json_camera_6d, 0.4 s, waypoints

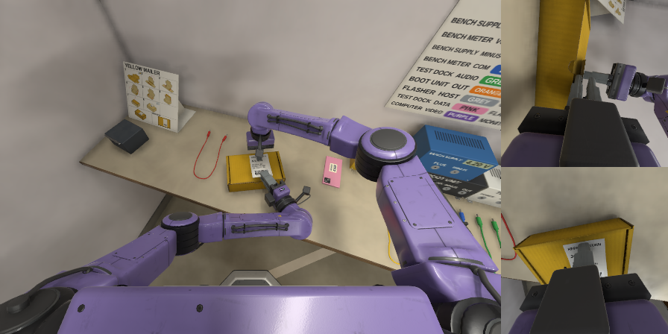R 34 -43 764, 0 55 83, 99 -9 6, 0. L 52 34 705, -45 -65 61, -2 -67 -74, 12. Base. Head 0 56. Camera 687, 0 -56 -83
{"right": {"position": [0.034, -0.043, 0.764], "rotation": [-0.109, -0.829, 0.549, 0.994, -0.090, 0.061], "gripper": 0.000}, "left": {"position": [0.052, 0.034, 0.705], "rotation": [-0.893, 0.347, -0.286, -0.024, -0.672, -0.740], "gripper": 0.012}, "base": [0.000, 0.000, 0.000], "head": [-0.001, 0.978]}

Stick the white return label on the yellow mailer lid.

{"right": {"position": [0.034, -0.040, 0.768], "rotation": [-0.099, -0.828, 0.552, 0.995, -0.081, 0.056], "gripper": 0.000}, "left": {"position": [0.053, 0.056, 0.677], "rotation": [-0.897, 0.338, -0.286, -0.014, -0.667, -0.745], "gripper": 0.034}, "base": [0.000, 0.000, 0.000], "head": [-0.003, 0.977]}
